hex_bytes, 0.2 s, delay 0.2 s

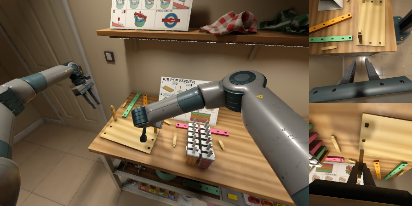R 6 522 486, 21 78 59, -94 0 34, 17. L -392 494 631, 31 95 -4, -14 0 -99, 36. Base. Head 14 37. Camera 1491, 0 60 80, 100 0 0

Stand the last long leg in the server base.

8017F68017F9803808B8C83078083D81179F8F5B88800800800800800
